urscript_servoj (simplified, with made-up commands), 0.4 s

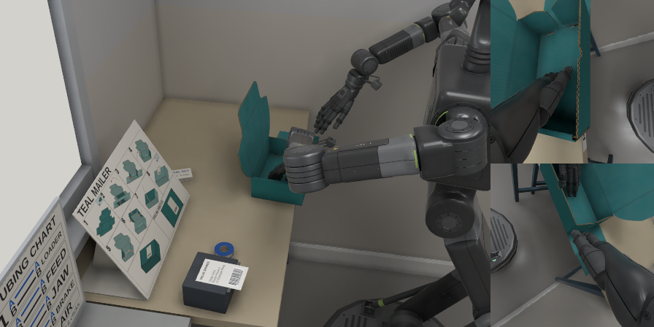R joints 26 90 -52 123 75 -48 -1, 293 -367 924, -23 -17 -96, 77 58 -28, 30, tips 55 104 74, 27 144 96, 4 153 102, -18 144 98, -40 122 85. L joints 74 11 -107 87 65 -54 30, 394 -44 844, -18 28 -94, -54 77 33, 29, tips 55 -104 74, 27 -141 100, 4 -155 100, -18 -145 97, -40 -123 85. Torso joints 385. Base. Camera 172 1255 1901, 23 -78 -59, -96 -29 1
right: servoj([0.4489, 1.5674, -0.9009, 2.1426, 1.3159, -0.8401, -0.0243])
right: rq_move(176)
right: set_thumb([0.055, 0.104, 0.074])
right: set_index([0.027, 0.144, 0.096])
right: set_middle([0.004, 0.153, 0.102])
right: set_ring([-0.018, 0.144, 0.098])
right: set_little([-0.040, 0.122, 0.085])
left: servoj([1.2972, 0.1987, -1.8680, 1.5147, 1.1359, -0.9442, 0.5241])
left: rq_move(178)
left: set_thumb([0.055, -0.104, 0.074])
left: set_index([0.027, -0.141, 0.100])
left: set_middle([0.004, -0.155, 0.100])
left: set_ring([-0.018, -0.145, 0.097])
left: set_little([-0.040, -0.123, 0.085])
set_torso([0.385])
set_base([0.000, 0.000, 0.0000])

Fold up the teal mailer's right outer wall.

right: servoj([0.3072, 1.7264, -1.1775, 2.0716, 1.2093, -0.1045, 0.0055])
right: set_thumb([0.056, 0.104, 0.074])
right: set_middle([0.004, 0.153, 0.101])
left: servoj([1.2863, 0.1523, -1.8885, 1.4346, 1.2271, -1.0108, 0.4645])
left: rq_move(218)
left: set_index([0.027, -0.144, 0.096])
left: set_middle([0.005, -0.125, 0.124])
left: set_ring([-0.018, -0.144, 0.097])
set_base([0.000, 0.000, -0.0003])
